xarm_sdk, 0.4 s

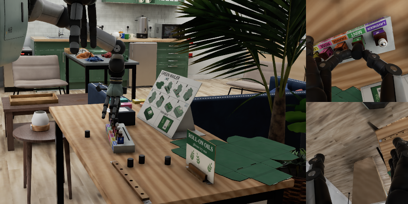R 366 -302 499, 0 0 -100, 0 100 0, 126, tips 0 -75 145, 23 74 147, 0 74 147, -23 74 147. L 404 568 104, -3 -10 -99, 28 95 -11, 17, tips 0 18 144, 23 -85 142, 0 -17 146, -23 -81 144. Base. Camera 486 -1164 566, 5 97 -22, 100 -5 3
right.set_servo_cartesian([365.9, -302.4, 498.7, -179.9, -0.1, 180.0])
right.set_gripper_position(850)
right.move_thumb(0.0, -75.3, 145.1)
right.move_index(23.0, 73.7, 146.7)
right.move_middle(0.0, 73.7, 146.7)
right.move_ring(-23.0, 73.7, 146.7)
left.set_servo_cartesian([404.5, 567.6, 104.3, -173.9, 0.0, 163.4])
left.set_gripper_position(117)
left.move_thumb(0.0, 18.2, 144.1)
left.move_index(23.0, -84.6, 142.3)
left.move_middle(0.0, -16.8, 145.7)
left.move_ring(-23.0, -80.9, 143.7)
base.move(0.0, 0.0, 0.0)

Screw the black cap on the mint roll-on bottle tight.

right.set_servo_cartesian([365.7, -302.5, 498.7, -180.0, -0.1, 180.0])
right.move_index(23.0, 73.6, 146.8)
right.move_middle(0.0, 73.6, 146.8)
right.move_ring(-23.0, 73.6, 146.8)
left.set_servo_cartesian([405.4, 566.9, 103.8, -174.0, -0.3, 110.4])
left.set_gripper_position(17)
left.move_thumb(0.0, 2.9, 138.1)
left.move_index(23.0, -80.3, 144.4)
left.move_middle(0.0, 6.3, 135.6)
left.move_ring(-23.0, -78.5, 144.9)
base.move(0.1, 0.1, 0.0)
